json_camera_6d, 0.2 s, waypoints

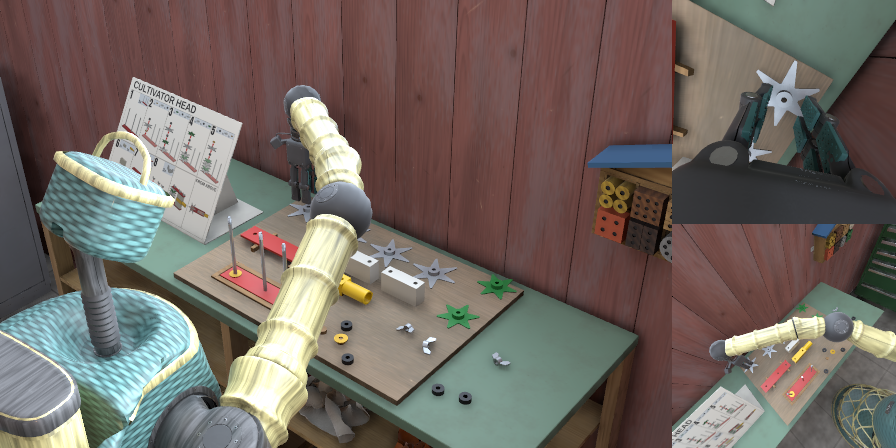R -70 -82 2211, 3 84 53, 54 -47 70, 40. Camera 1194, -3 -84 -54
{"arm": {"position": [-0.070, -0.082, 2.211], "rotation": [-0.844, -0.265, 0.467, 0.536, -0.466, 0.704], "gripper": 0.040}}

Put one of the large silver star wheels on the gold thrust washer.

{"arm": {"position": [-0.068, -0.067, 2.221], "rotation": [-0.844, -0.265, 0.467, 0.536, -0.466, 0.704], "gripper": 0.040}}
